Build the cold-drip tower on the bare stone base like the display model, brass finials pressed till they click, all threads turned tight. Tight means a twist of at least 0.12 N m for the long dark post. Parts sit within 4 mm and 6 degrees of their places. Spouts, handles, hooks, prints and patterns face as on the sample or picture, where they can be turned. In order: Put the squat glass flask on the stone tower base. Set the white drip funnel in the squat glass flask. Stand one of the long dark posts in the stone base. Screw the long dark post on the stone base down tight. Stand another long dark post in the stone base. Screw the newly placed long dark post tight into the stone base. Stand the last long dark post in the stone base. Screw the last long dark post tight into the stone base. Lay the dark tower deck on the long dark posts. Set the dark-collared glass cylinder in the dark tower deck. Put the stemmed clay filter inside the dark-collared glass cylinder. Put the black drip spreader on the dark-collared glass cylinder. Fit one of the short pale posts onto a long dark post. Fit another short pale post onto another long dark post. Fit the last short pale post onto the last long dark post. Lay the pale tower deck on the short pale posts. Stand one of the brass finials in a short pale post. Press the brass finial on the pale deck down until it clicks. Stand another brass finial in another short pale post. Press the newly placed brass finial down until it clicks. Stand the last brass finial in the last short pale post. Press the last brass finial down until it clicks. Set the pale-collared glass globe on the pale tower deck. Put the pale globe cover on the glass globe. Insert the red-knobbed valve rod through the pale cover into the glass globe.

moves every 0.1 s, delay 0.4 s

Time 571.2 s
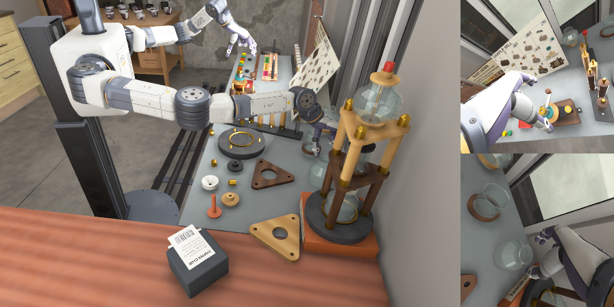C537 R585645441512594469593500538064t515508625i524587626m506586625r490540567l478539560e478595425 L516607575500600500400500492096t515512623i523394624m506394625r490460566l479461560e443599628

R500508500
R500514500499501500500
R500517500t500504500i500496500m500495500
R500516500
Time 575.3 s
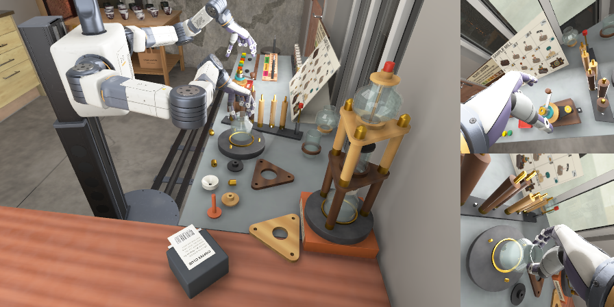C537 R515642496513594468593500537044t516516625i524575625m506575625r490542556l478542551e476591419 L516607575500600500400500492096t515512623i523394624m506394625r490460566l479461560e443599628

hold
R501500500
R501501500
R500503500
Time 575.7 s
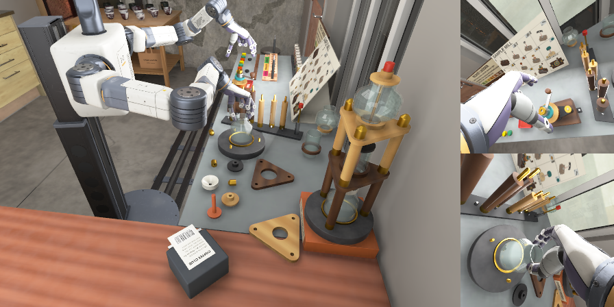C537 R515642496513594468593500538044t516516625i524575625m506575625r490542556l478542551e476591419 L516607575500600500400500492096t515512623i523394624m506394625r490460566l479461560e443599628

R500505501
R500506501
R500505500
R500503499501500501500
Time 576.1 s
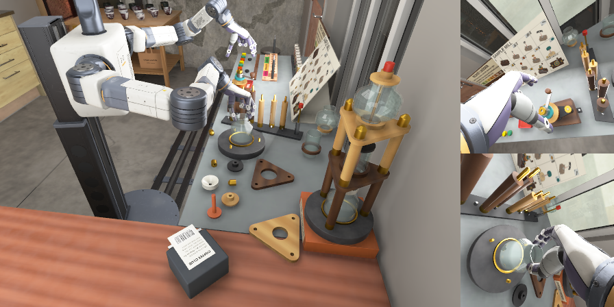C537 R515643496513594468593500538044t516516625i524575625m506575625r490542556l478542551e476592419 L516607575500600500400500492096t515512623i523394624m506394625r490460566l479461560e443599628

R500502499
R501502500
hold
hold
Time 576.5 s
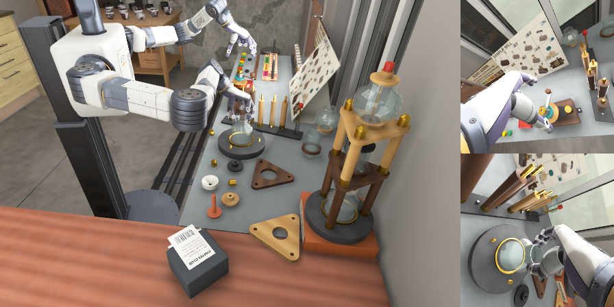C537 R515645496513594468593500538044t516516625i524575625m506575625r490542556l478542551e476593419 L516607575500600500400500492096t515512623i523394624m506394625r490460566l479461560e443599628

hold
R499500501
R498500501
R498500501
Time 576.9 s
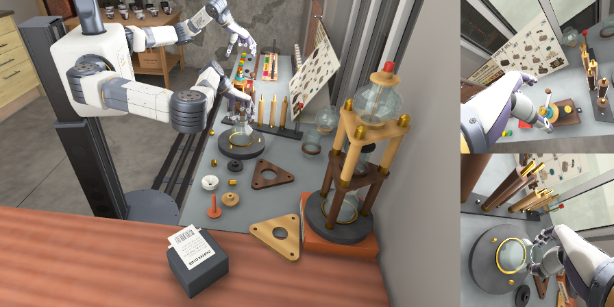C537 R516646496512594469593500538044t515516625i524575625m506575625r490542556l478542551e476593419 L516607575500600500400500492096t515512623i523394624m506394625r490460566l479461560e443599628

hold
hold
Rt500511498i500494499m500494499r500501500
Rt500504500i500498500m500498500r500501500
Rt500499500i500501500m500501500r500499500
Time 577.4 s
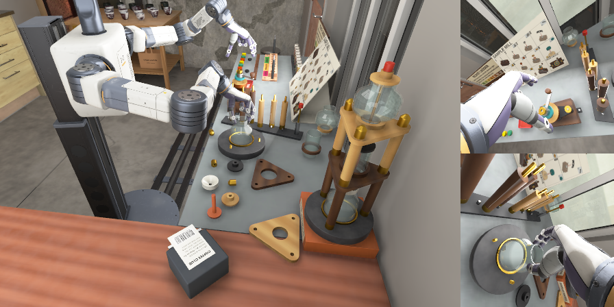C537 R515646497512594469593500538045t515515625i524575626m506575626r490543556l478542551e476593419 L516607575500600500400500492096t515512623i523394624m506394625r490460566l479461560e443599628

Rt500497500i500504500m500503500r500499500
Rt500496500i500505500m500505500
Rt500492500i500509500m500510500r500499504l500498504
Rt500495500m500508500l500499503
Rr500499507l501498506
R500499500m500501500
R500493500r500500504l500500503
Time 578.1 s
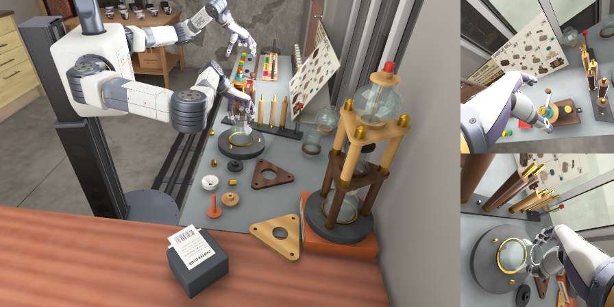C537 R515646497512594469593500538055t515511625i524581626m506581626r490542557l478541551e476593419 L516607575500600500400500492096t515512623i523394624m506394625r490460566l479461560e443599628

R500486500t500501500r500500502l500500502
R500481500r500500502l500500502
R500481499500502500500t500495500i500505500m500505500
R506486493501506501500
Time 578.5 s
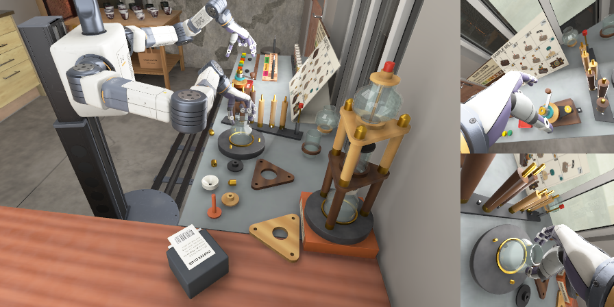C537 R515644497512594469593500537063t515508625i524585626m506585625r490541564l478540557e476593419 L516607575500600500400500492096t515512623i523394624m506394625r490460566l479461560e443599628

R513494485503510501500e497495492
R519502471505514501500
R521506459506517501500
R516509451506518501500
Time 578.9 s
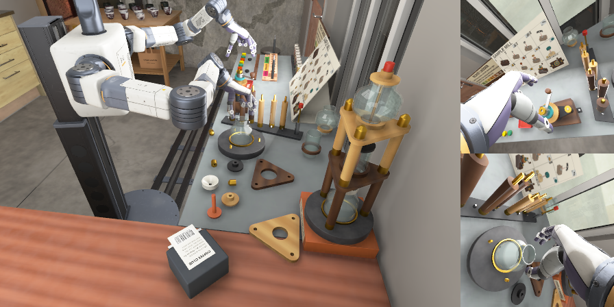C537 R516638495510595469594501533071t515504625i524590626m506590625r490541566l478539559e476590419 L516607575500600500400500492096t515512623i523394624m506394625r490460566l479461560e443599628

R508509446506518501500e480505466
R496509446506518500500e475505462
R485509447505518500500e472503461
R474511450505518500500
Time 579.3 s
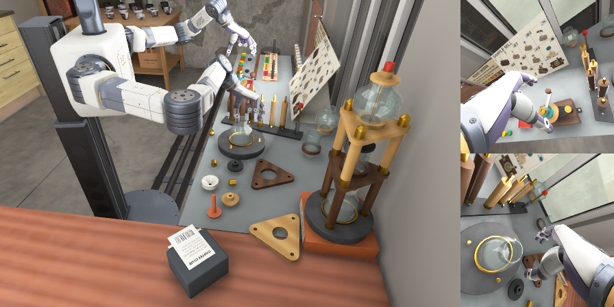C537 R523640481503597475599500513072t515503625i524590626m506590625r490541566l478539559e471592410 L516607575500600500400500492096t515512623i523394624m506394625r490460566l479461560e443599628

R468512454505518499500
R463513459506519499500
R460516463506518499500
R457519466505518499500
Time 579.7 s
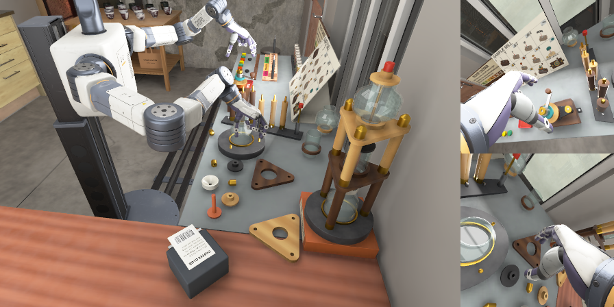C537 R517644460498598482599500489072t515503625i524590626m506590625r490541566l478539559e460593395 L516607575500600500400500492096t515512623i523394624m506394625r490460566l479461560e443599628

R458522469505518498500
R460524472505518498500e467502480
R465525476505517498500
R474522483504514498500
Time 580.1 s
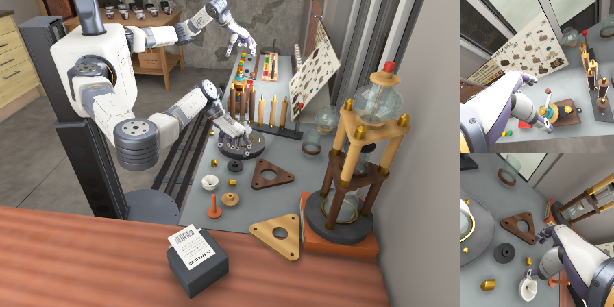C537 R499651444497600492592500461072t515503625i524590626m506590625r490541566l478539559e446596382 L516607575500600500400500492096t515512623i523394624m506394625r490460566l479461560e443599628

R482520488503512498500
R492515494501507499500
R497512498
hold
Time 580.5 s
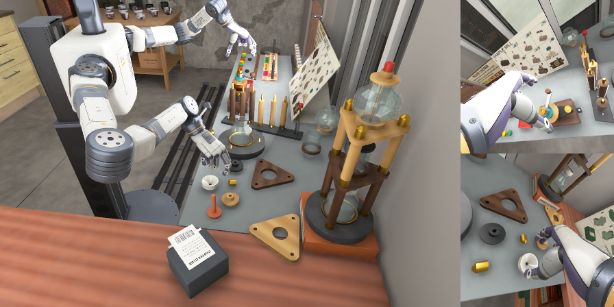C537 R487660436499600499582500443072t515503625i524590626m506590625r490541566l478539559e434598375 L515607575500600500400500492096t515512623i523394624m506394625r490460566l479461560e443599628

hold
hold
R501503500
R501507500
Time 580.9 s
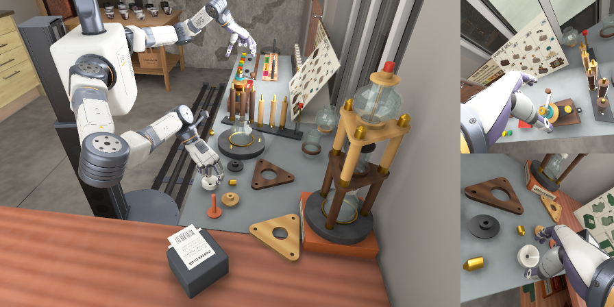C537 R485665434500600500579500438072t515503625i524590626m506590625r490541566l478539559e433599375 L516607575500600500400500492096t515512623i523394624m506394625r490460566l479461560e443599628

R500513500
R500515500t500504500i500496500m500495500
R500514500
R500510500t500504500i500496500m500495500
R500505500t500504500i500496500m500495500
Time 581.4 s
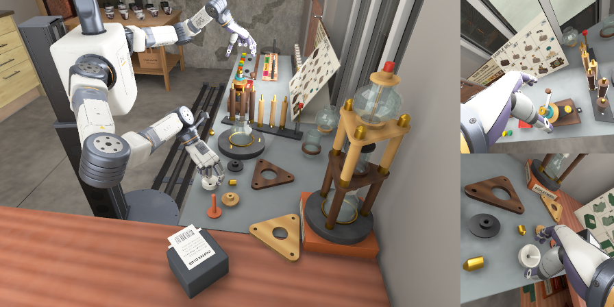C537 R485666434500600500579500438072t515503625i524590626m506590625r490541566l478539559e433600376 L516607575500600500400500492096t515512623i523394624m506394625r490460566l479461560e443599628

Rt500504500i500496500m500495500
Rt500504500i500495500m500495500
Rt500504500i500495500m500495500
Rt500504500i500495500m500495500
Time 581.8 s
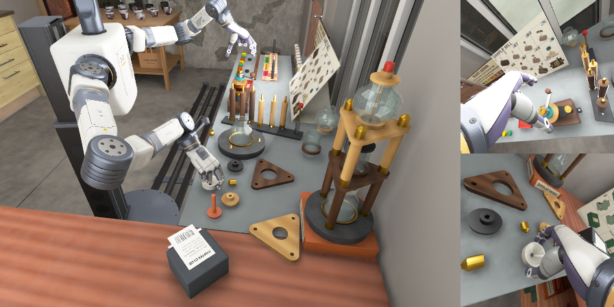C537 R485671434500600500579500438064t515507625i524586626m506585625r490541566l478539559e434602376 L516607575500600500400500492096t515512623i523394624m506394625r490460566l479461560e443599628

R500500500t500499500i500495500m500499500
Rt500500499i500499500m500499500
Rt500505500i499499500m500497499
Rt501512499i499497499m500495498r500500497l501500498
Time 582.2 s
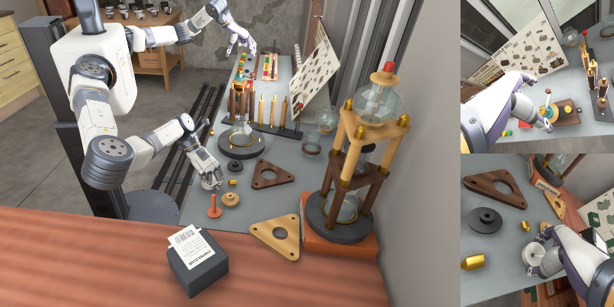C537 R485671434500600500579500438054t515510625i524580626m506579626r490541566l478539559e434602376 L516607575500600500400500492096t515512623i523394624m506394625r490460566l479461560e443599628

R500496500t501514499i499495499m500494498
R500490500r500500497l501500497
R504480505500498500500i500494500m500493499r500500497
R511470512500493500500t500512499l501500498
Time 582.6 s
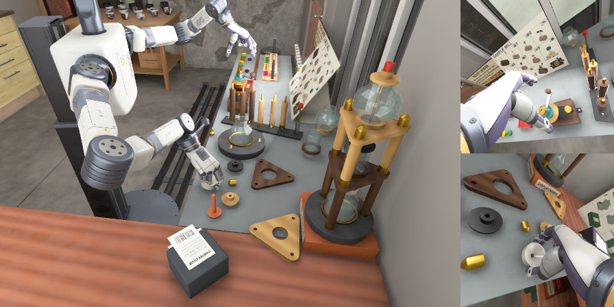C537 R485671434500600500579500438052t515511624i524578625m506578625r490541564l479539558e434602376 L516607575500600500400500492096t515512623i523394624m506394625r490460566l479461560e443599628

R518464523500488500500r500500497l500500498
R521463532500483500500e521489509
R521466539500480500500i499494499r500500497l500500498
R520468542500479500500
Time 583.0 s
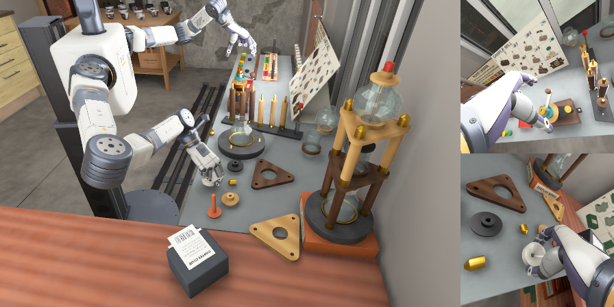C537 R487664436500600500581500441052t515511624i524578626m506578625r490540561l479539556e434600376 L516607575500600500400500492096t515512623i523394624m506394625r490460566l479461560e443599628

R517470545500480500500r500501498l500501498
R516472546500480500500
R515474548501480500500e530492525
R515475549501480500500r499501499l500501499e529489525
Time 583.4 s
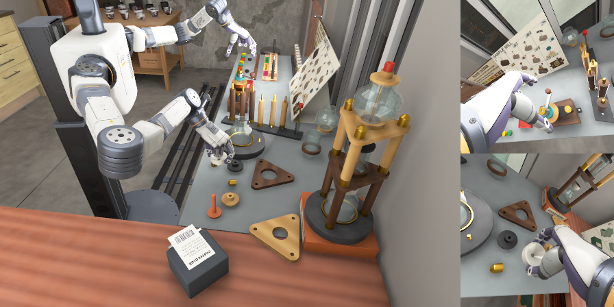C537 R496650451500600500593500464052t515511624i524578625m506578625r490540558l479539553e444597381 L516607575500600500400500492096t515512623i523394624m506394625r490460566l479461560e443599628

R515477549501480500500e528490528
R516479550500480500500e528491530
R518484547500480500500r500501499l500501499e524493528
R521488544501480499500
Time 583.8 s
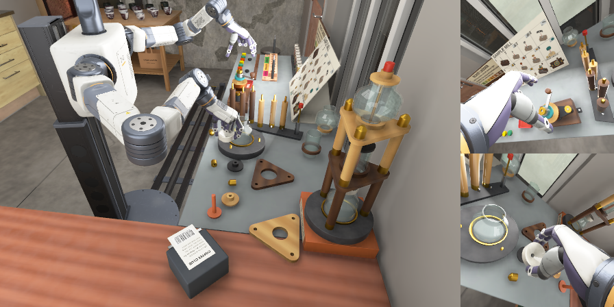C537 R503638472500600500600500495052t515511624i524578625m506578625r490542557l478541552e456593391 L516607575500600500400500492096t515512623i523394624m506394625r490460566l479461560e443599628

R522495536501481499500
R519504523501483500500
R513511511500487500500
R506513503
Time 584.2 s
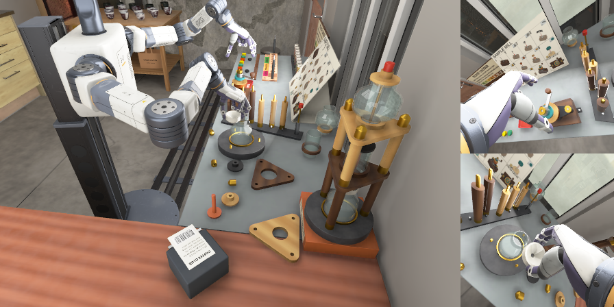C537 R510632491500600500597500523052t515511624i524578625m506578625r490542556l478542551e467590403 L516607575500600500400500492096t515512623i523394624m506394625r490460566l479461560e443599628

R501510500
hold
hold
hold
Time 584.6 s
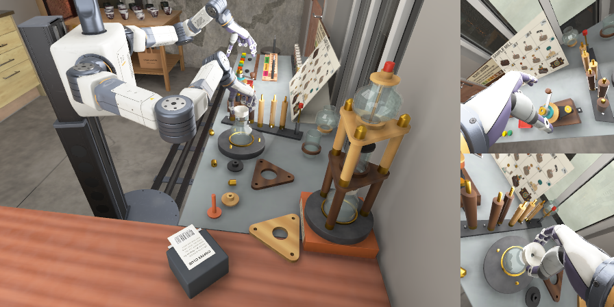C537 R515636496500600499593501537052t515511624i524578625m506578625r490543556l478542551e469593406 L516607575500600500400500492096t515512623i523394624m506394625r490460566l479461560e443599628

R500502500
R501504501
R502505501
R501505501
R500506501
